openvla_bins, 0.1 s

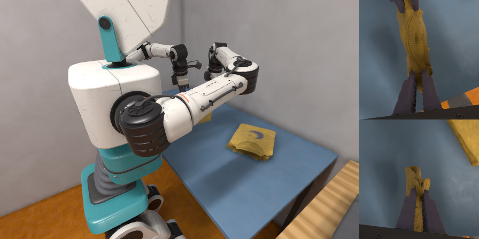R 155 -100 865, -7 79 61, 18 61 -77, 12. L 22 -84 847, 10 77 63, 18 61 -77, 11. Base. Camera 555, -4 -87 -50

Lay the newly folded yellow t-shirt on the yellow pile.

136 126 122 131 134 132 14 136 124 124 132 134 130 14 128 128 128
